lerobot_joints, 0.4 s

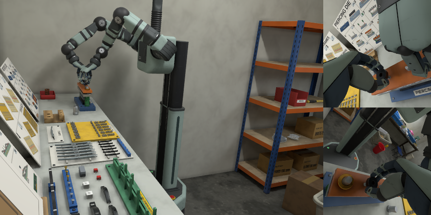R joints 118 3 7 74 -44 -70 -106, 472 -107 152, 0 0 -100, -84 55 0, 21, tips 13 21 104, 20 54 105, 5 54 105, -9 36 47. L joints 128 -13 52 105 62 2 42, 472 -4 155, 0 -1 -100, -94 -34 1, 21, tips 13 -22 104, 20 -55 106, 5 -56 105, -8 -36 46. Torso joints 800. Base. Camera 734 1629 470, -41 -87 -26, -91 40 8
{"right_j1.pos": 118.3, "right_j2.pos": 2.6, "right_j3.pos": 6.6, "right_j4.pos": 73.8, "right_j5.pos": -44.1, "right_j6.pos": -70.0, "right_j7.pos": -105.6, "right_grip.pos": 26, "right_thumb_x.pos": 12.8, "right_thumb_y.pos": 20.8, "right_thumb_z.pos": 103.9, "right_index_x.pos": 20.4, "right_index_y.pos": 54.0, "right_index_z.pos": 105.4, "right_middle_x.pos": 5.1, "right_middle_y.pos": 54.4, "right_middle_z.pos": 105.0, "right_ring_x.pos": -9.1, "right_ring_y.pos": 35.8, "right_ring_z.pos": 46.9, "left_j1.pos": 127.8, "left_j2.pos": -12.7, "left_j3.pos": 52.0, "left_j4.pos": 105.3, "left_j5.pos": 62.0, "left_j6.pos": 2.2, "left_j7.pos": 42.1, "left_grip.pos": 26, "left_thumb_x.pos": 13.0, "left_thumb_y.pos": -21.9, "left_thumb_z.pos": 104.4, "left_index_x.pos": 19.8, "left_index_y.pos": -55.4, "left_index_z.pos": 105.6, "left_middle_x.pos": 5.4, "left_middle_y.pos": -55.8, "left_middle_z.pos": 104.6, "left_ring_x.pos": -8.3, "left_ring_y.pos": -36.4, "left_ring_z.pos": 46.4, "t1.pos": 800.3, "forward.pos": 0.0, "left.pos": 0.0, "turn_left.pos": 0.0}

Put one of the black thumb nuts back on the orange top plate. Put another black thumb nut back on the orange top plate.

{"right_j1.pos": 118.3, "right_j2.pos": 2.5, "right_j3.pos": 6.3, "right_j4.pos": 74.2, "right_j5.pos": -44.1, "right_j6.pos": -69.5, "right_j7.pos": -105.7, "right_grip.pos": 8, "right_thumb_x.pos": 14.1, "right_thumb_y.pos": 33.6, "right_thumb_z.pos": 100.3, "right_index_x.pos": 19.2, "right_index_y.pos": 47.3, "right_index_z.pos": 103.5, "right_middle_x.pos": 5.0, "right_middle_y.pos": 49.0, "right_middle_z.pos": 102.8, "right_ring_x.pos": -9.1, "right_ring_y.pos": 35.8, "right_ring_z.pos": 46.8, "left_j1.pos": 127.6, "left_j2.pos": -12.7, "left_j3.pos": 51.8, "left_j4.pos": 105.3, "left_j5.pos": 61.9, "left_j6.pos": 2.5, "left_j7.pos": 42.2, "left_grip.pos": 8, "left_thumb_x.pos": 14.7, "left_thumb_y.pos": -33.7, "left_thumb_z.pos": 101.2, "left_index_x.pos": 18.8, "left_index_y.pos": -48.6, "left_index_z.pos": 103.7, "left_middle_x.pos": 5.4, "left_middle_y.pos": -51.2, "left_middle_z.pos": 102.8, "left_ring_x.pos": -8.3, "left_ring_y.pos": -36.4, "left_ring_z.pos": 46.4, "t1.pos": 800.3, "forward.pos": 0.0, "left.pos": -0.1, "turn_left.pos": 0.0}
